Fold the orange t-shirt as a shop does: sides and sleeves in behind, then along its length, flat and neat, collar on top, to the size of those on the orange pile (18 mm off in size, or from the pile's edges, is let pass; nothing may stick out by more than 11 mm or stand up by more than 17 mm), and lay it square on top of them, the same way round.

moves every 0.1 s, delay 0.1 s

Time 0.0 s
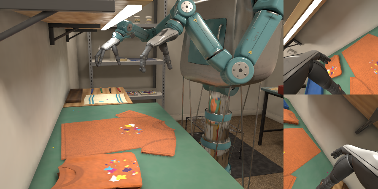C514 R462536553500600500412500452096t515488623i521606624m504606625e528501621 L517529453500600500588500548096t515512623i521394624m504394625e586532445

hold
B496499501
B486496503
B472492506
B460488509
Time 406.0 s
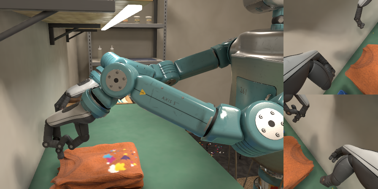C514 R448567425480598491412479459060t515509624i521584625m504584625e530541489 L458567365483599501598517496000t522454582i517450625m506456575e557545348

R499527499e500540491 L499527500t500501499e496535505
R499523500e500537493 L499524499e497533503
R501518500e500534494 L501517500e496530502
R501509500500500501500e499527493 L501509500e496523502
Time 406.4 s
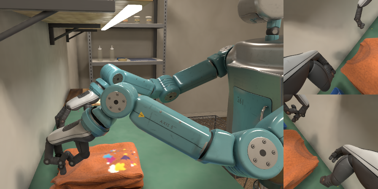C514 R448578425482598491411479459060t515509624i521584625m504584625e530556485 L458578365483599501598517496000t521456580i518452625m506456574e556559350

Re501515494 L501502500e497512503
R501498500
hold
hold
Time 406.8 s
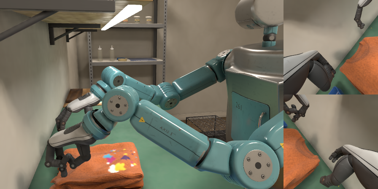C514 R449578425481598491412479459060t515509624i521584625m504584625e530563483 L458579365483598501598517496000t521456580i518452625m506456574e555565351

R499502500
R500500499 L498501501
R503498497500500501500 L496500501500500501500
R506498496499500502500 L493500501e498494498
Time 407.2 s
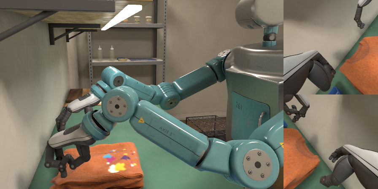C514 R449579424481598491412479459060t515509624i521584625m504584625e530563483 L457579366483598501598517496000t521456580i518452625m506456574e555565351

R508498495499500502500 L490501501500499501500e497492497
R508498494499500503500e502504505 L489501501500499502500e496492500
R508497493498500503500e501503507 L488502501500499502500
R509497493498500503500e502504506 L488501501500499502500
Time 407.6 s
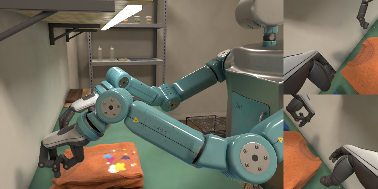C514 R452578422477597490412474459060t515509624i521584625m504584625e531565484 L453580366481598501598519496000t521456580i518452625m506456574e553562351

R510498493498500503500 L488502501500500503500
R510498493498500504500 L488503501500500503500
R510498493498500504500e503506504 L488504501500499503500
R510499493498500504500e502504506 L489504502500499503500
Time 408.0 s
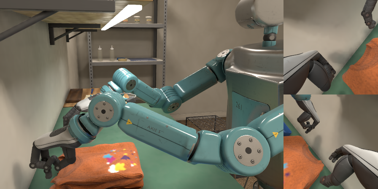C514 R456576419471595487414468460060t515509624i521584625m504584625e533568486 L448580367477597501597523497000t521456580i518452625m506456574e551559354

R510500493498499504500e502504507 L490505502500499503500
R509500494498499504500e502505506 L492505502
R508500495498500504500 L494506502500499502500
R508500495498500504500 L496506502500499502500
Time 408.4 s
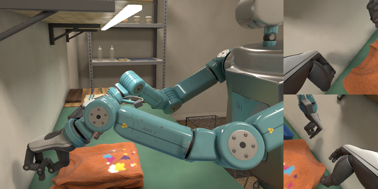C514 R459576416466593484416462460060t515509624i521584625m504584625e534570488 L444582368474597501597526498000t521456580i518452625m506456574e550558356

R507500495499500503500 L497507502
R506501496499500502500 L498508502
R506503497 L498509502
R505504498 L498510502
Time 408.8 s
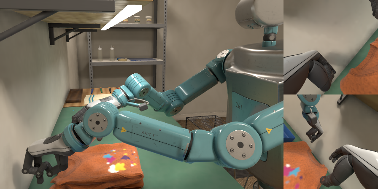C514 R462576414462591482418458461060t515509624i521584625m504584625e536573489 L442586368473596500596527499000t521456580i518452625m506456574e549558358

R504504498 L498511502
R504504498 L499511501
R504504498 L499510500
R503505499 L499509500
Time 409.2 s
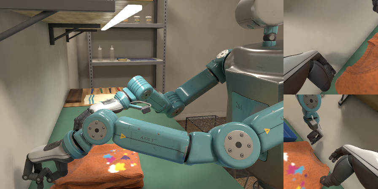C514 R464578413462591482418458461060t515509624i521584625m504584625e537574489 L442590369473596501596527499000t521456580i518452625m506456574e549559359

R502505499 L500508501
R501503500 L500506500
L500503500
hold
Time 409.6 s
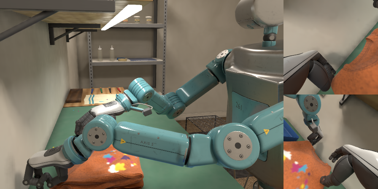C514 R465579413462591482418458461060t515509624i521584625m504584625e538575489 L442593369473596500596527499000t521456580i518452625m506456574e550559360

L500500500
hold
hold
hold
L500499499
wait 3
R500502500
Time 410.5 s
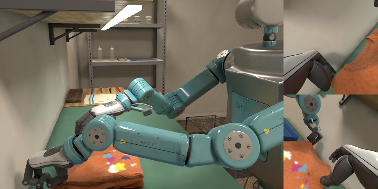C514 R465579413462591482418458461060t515509624i521584625m504584625e538575489 L442593369473596501596527499000t521456580i518452625m506456574e550559360

R500503500 L501500500
R500504500 L502501501500500499500
R500504500 L502501501500500498500
R500505500 L502501501500500498500
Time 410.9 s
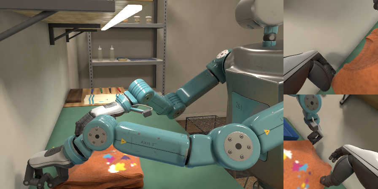C514 R465581413462591482418458461060t515509624i521584625m504584625e538576489 L442593369474596500596526499000t521456580i518452625m506456574e550560360

R501505500 L502500500500500498500
R501505500 L502501500500500498500
R500504500 L503500500500500498500
R500504501 L503500501500500498500
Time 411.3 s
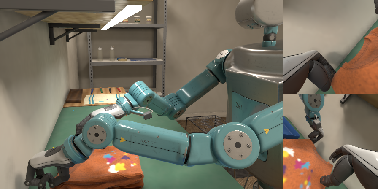C514 R465583413462591482418458461060t515509624i521584625m504584625e539577489 L443593369476597500597524499000t521456580i518452625m506456574e549559360

R500504501 L503500501500500498500
R500504500 L504500502500500498500
R500503500 L504500501
R501503500 L504500500500500498500
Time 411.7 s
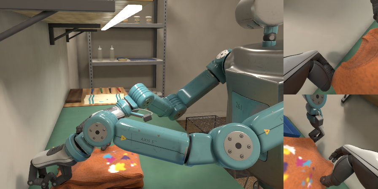C514 R465584413462591482418458461060t515509624i521584625m504584625e539577489 L445593370479598500598521499000t521456580i518452625m506456574e550559360

R500503501 L504499501
R500502502 L504499502500500499500
R500502502 L504500501500500498500
R500502501 L504499501
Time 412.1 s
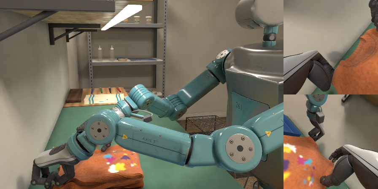C514 R465585414462591482418458461060t515509624i521584625m504584625e540578490 L447593370481598500598519499000t521456580i518452625m506456574e550561359

R499502502 L504499502500500499500
L504500501500500498500
R499501502 L503499501
L503499501
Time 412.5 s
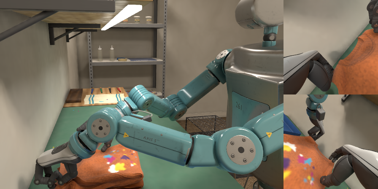C514 R465586414462591482418458461060t515510624i521584625m504584625e540578490 L448593370484599500599516499000t521456580i518452625m506456574e551561358

R500500501t500500501 L502500501500500499500
R500500501 L501500500
Rt500499501
hold
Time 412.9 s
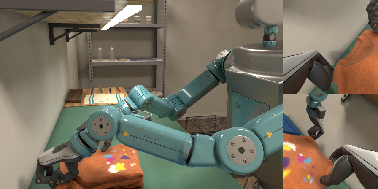C514 R465586415462591482418458461059t515510625i521584625m504584625e540578491 L449592371484599500599516499000t521456580i518452625m506456574e551561358

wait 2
Rt499499499
hold
R500498500 L498500500
R500496500 L496500499500500501500
R500494500 L495500499
R500493500t500501500 L495500499500500501500
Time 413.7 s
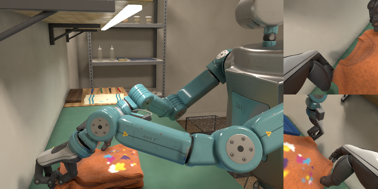C514 R465585415462591482418458461061t515509624i521584625m504584625e540578491 L448593370484599500599516499000t521456580i518452625m506456574e550561359

R501493500t500501500 L494499499500500501500
R501492500 L494499498500500502500
R501492500 L495500497500500502500
R501492500 L495500497500500502500
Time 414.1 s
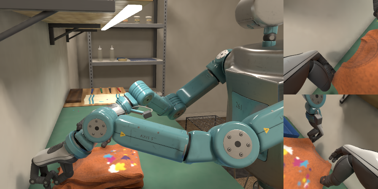C514 R465582415462591482418458461060t515509624i521584625m504584625e539577490 L446592370482598500598518499000t521456580i518452625m506456574e549559360

R501493500 L495499498
R502494500 L496499498500500501500
R502495500 L497496498500500502500
R502496500 L499493498
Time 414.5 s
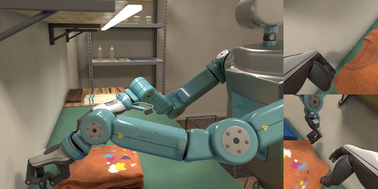C514 R466579415462591482418458461060t515509624i521584625m504584625e538576490 L444592369480598500598520499000t521456580i518452625m506456574e548557360

R503496500e497496505 L500486496
R505496501e496494507 L501479495
R506496501e496495507 L502476494
R506497500e497496506 L503477494
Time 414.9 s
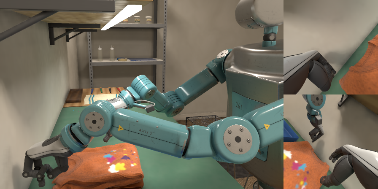C514 R467577415462591482418458461060t515509624i521584625m504584625e537574492 L444585367479598500598521499000t521456580i518452625m506456574e548556359

R507498500 L505478495500501499500
R508497501 L507480496
R509498501 L509482495500501498500
R508499501 L511484496500501498500
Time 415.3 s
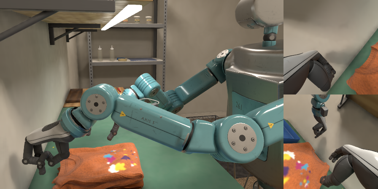C514 R471576415462591482418458461060t515509624i521584625m504584625e537574493 L446576365480598501598520498000t521456580i518452625m506456574e548554356

R508499500 L512484497500501499500
R508499500 L512485496500501499500
R508499500 L512487497500501499500
R507499501 L512488497500501499500
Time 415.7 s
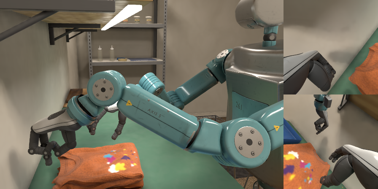C514 R474575415462591482418458461060t515509624i521584625m504584625e537575494 L451569363481598501598519497000t521456580i518452625m506456574e549554352

R506500500 L511490498
R505500500 L509491498
R503500500 L506495499
hold
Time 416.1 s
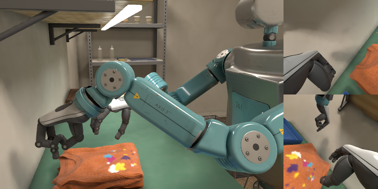C514 R476575415462591482418458461060t515509624i521584625m504584625e538576494 L456565362482598501598518496000t521456580i518452625m506456574e551555349

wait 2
R500500500
L500500500i500499500
Lt499500508i499491502m500500504
Lt498507528i499474505m499495523
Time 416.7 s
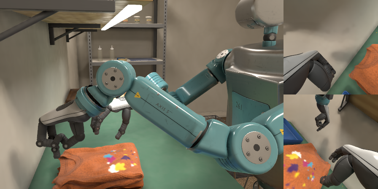C514 R477575415462591482418458461060t515509624i521584625m504584625e538576494 L456565362482598501598518496000t521456580i518452624m506456574e551555349

Lt496530542i501460503m498472544
Lt495554535i503454499m499448545
Lt496550518i502470497m499448529
Lt498530503i502482497m499465509
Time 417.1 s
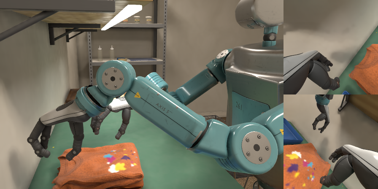C514 R477575415462591482418458461060t515509624i521584625m504584625e538576494 L456565362482598501598518496059t517491625i519410628m505423623e551555349

Lt499512498i502489497m500481500
Lm500490499
hold
L500500500500501499500t500497501i501503501m500503500
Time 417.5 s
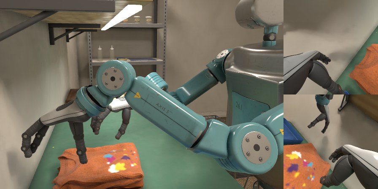C514 R477575415462591482418458461060t515509624i521584625m504584625e538576494 L456565362482598501598518496096t515511623i521395624m504395625e551555349

R500503500 L501501501500502499500t500491501i500509501m500510500
R500506500 L502502503500504500500t500485501i500511501m500512500
R500508500 L502503504500505500500t500487500i500511500m500512500
R500508500 L503503504500506499500t500489500i500510500m500512500
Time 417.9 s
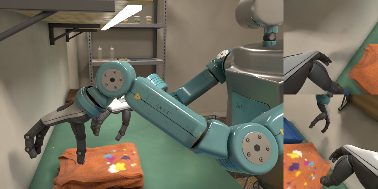C514 R477577415462591482418458461060t515509624i521584625m504584625e539576495 L456566363483598501598517492081t515500625i521405626m504404625e551555349

R499508500 L503504505500506499500t500489500i500511500m500512500
R499509500 L503504505500507499500t500486500i500511500m500512500
R500509500 L504504505499507499500t500488500i500510500m500512500
R500509500 L504505506500508499500t500490500i500511500m500512500
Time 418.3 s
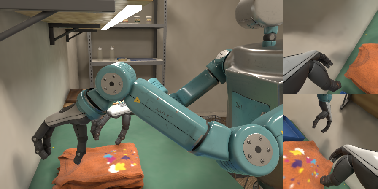C514 R476581415462591482418458461060t515509624i521584625m504584625e540578495 L458567365484599503597516482053t515486625i521418626m504419625e551556348

R500508500 L504505506500509499500t500491500i500512500m500512500
R500507500 L503505505500509500500t500491500i500511500m500505500
R500506501 L503506505500509499500t500497500m500505500
R500506501 L503506506500509499500t500496500m500503500
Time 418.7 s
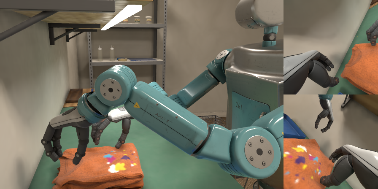C514 R476584415462591482418458461060t515509624i521584625m504584625e541579495 L460569368486599504594515470030t515476625i521431626m504430625e552557348

R499505501 L503505506500510499500t500498499i500504499
R499503502 L503506505500510499500t501490498i500507498m500504499
R499502502 L502506504499510499500t500498500i500501500m500501500
R500502502 L501507504499510499500i500498501
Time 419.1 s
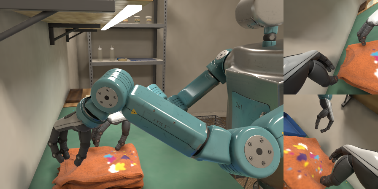C514 R476586416462591482418458461060t515509624i521584625m504584625e542580496 L461572370488599506589513456019t515470624i521437625m504434625e552557348

R501499501 L501507504500510499500i500496501
R502496500 L500507503500509499500t500502500m500499500
R502492500 L500507502500507499500
R502490500e495495501 L500506502500505499500
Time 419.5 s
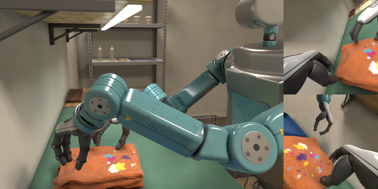C514 R477585416462591482418458461060t515510624i521584625m504584625e542580497 L461575372490599507582512444023t515472624i521434626m504434625e551555349

R503489499 L500506502499504499500
R504490499 L499507502499504499500
R504492499 L499507502500504500500
R504494500 L500506502500503500500
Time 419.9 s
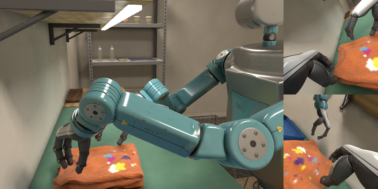C514 R478580416462591482418458461060t515510624i521584625m504584625e540579496 L461578372492599506578510439024t515473624i521434626m504434625e550554350

R505497500 L500507501499503499500
R505499500 L500507501499503499500
R506500500 L499505501500503500500
R506500500 L499505501500503500500
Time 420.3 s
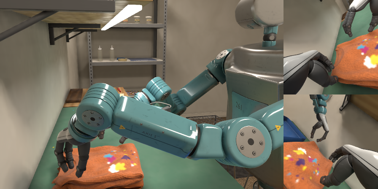C514 R480579416462591482418458461060t515510624i521584625m504584625e540579496 L461581373493600506576509435024t515473624i521434626m504434625e549553351

R506500501 L500504501500503499500
R506500501 L500504501499503499500
R506501500 L500504500
R505501500 L500504500500502500500
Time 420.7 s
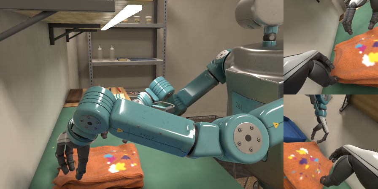C514 R483579416462591482418458461060t515510624i521584625m504584625e541579497 L461582373494600506573508432024t515473624i521434626m504434625e549552352

R503500500
hold
hold
R500501500 L500501500
R500503500 L500502500
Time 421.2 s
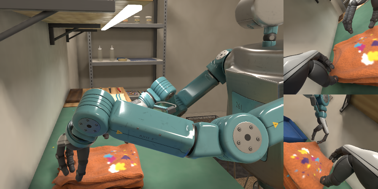C514 R484579416462591482418458461060t515510624i521584625m504584625e542580497 L461583373494600506572508431024t515473624i521434626m504434625e548552353

R500504500 L500504500
R500504501 L500504500501500501500
R500505501 L500504499
R500506501 L500504499501500501500
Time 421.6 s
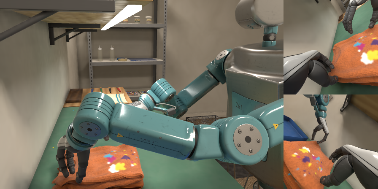C514 R484581417462591482418458461060t515510624i521584625m504584625e542581497 L461585373493600507572509431024t515473624i521434626m504434625e549552353

R500506501 L501505500501500501500
R500506501 L501505500
R500506500 L501505499501500501500
R500505500 L500504499
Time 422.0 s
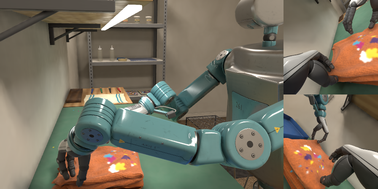C514 R484584417462591482418458461060t515510624i521584625m504584625e543582498 L461587373492599508572511431024t515473624i521434626m504434625e550554352

R500505501 L500504499501500501500
R500505501 L500504500
R500504501 L500503500
R500503500 L500503500500500501500
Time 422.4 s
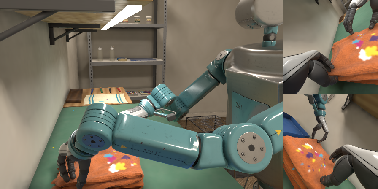C514 R484586417462591482418458461060t515510624i521584625m504584625e544582498 L461588373491599509571513431024t515473624i521434626m504434625e550556352

R500502500
hold
Rt500499500
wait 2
Lt500498500i500503500m500503500
L499500501t500496500i500506500m500505500
hold
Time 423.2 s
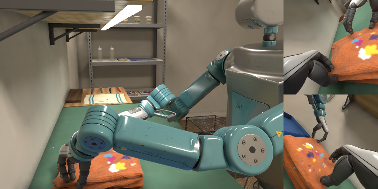C514 R484586417462591482418458461059t515510624i521584625m504584625e544583499 L461589373490599509571513431023t515472624i521434626m504434625e551557352

Rt500499501 L499500501t500496500i500506500m500505500
L499500501t500497500i500506500m500505500
L499500501t500497500i500506500m500505500
L499500501t500496501i500506500m500505500
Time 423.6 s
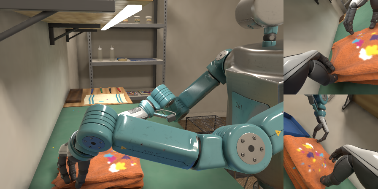C514 R484586417462591482418458461060t515509625i521584625m504584625e544583499 L461589374490599509571513431012t515468624i521441626m504440626e550556352

L498500501t500496500i500507499m500506499
Rt500499499 L498500501t500495500i500507499m500506500
L499500502t500494500i500506499m500505500
Rt500498499 Lt500494500i500505499m500505500
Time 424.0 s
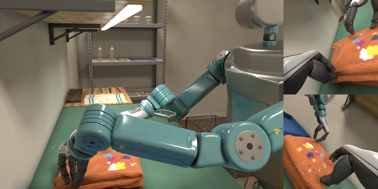C514 R484586417462591482418458461059t515510625i521584625m504584625e544583498 L460589374490599509571513431003t516465625i521448626m504446625e550556353

Lt500492499m500506499
Lt500489497i499507498m500504498
Lt501478492i498514494m500507496
L499499499t503467486i497521490m501511494
